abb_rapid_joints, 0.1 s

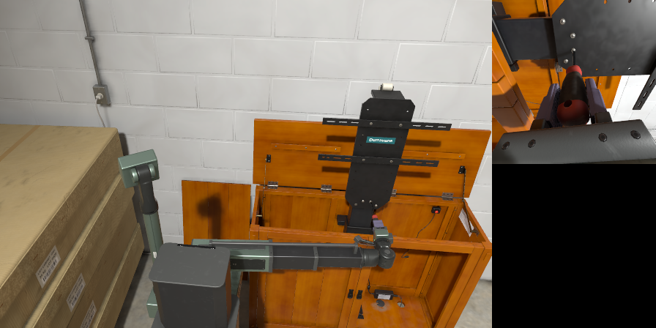R joints 85 158 158 91 -85 -9, 299 -714 950, 100 0 1, -1 16 99, 33. Torso joints 478. Base. Camera -987 -273 2097, 83 10 -55, 12 -99 0
MoveAbsJ [84.7,158.3,158.3,90.6,-84.6,-9.1], vmax, fine, tool0;
g_MoveTo 32.8;
Set_torso [478.2];
Set_base [0.0,0.0,0.0];

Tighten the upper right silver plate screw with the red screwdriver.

MoveAbsJ [84.1,158.0,158.0,90.1,-83.9,16.1], vmax, fine, tool0;
g_MoveTo 22.8;
